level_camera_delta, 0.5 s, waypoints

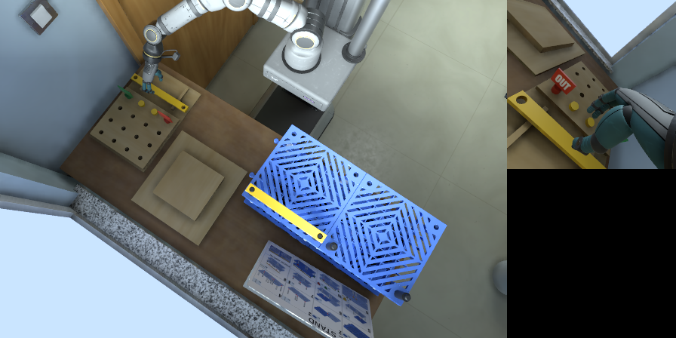R -381 1145 591, 0 100 0, -55 0 -84, 46, tips 12 10 104, 18 68 105, 3 68 106. Base. Camera 1264, 0 98 22, 100 1 0

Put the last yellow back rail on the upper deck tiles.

R490570511500500501501t500500500i500500500m500500500
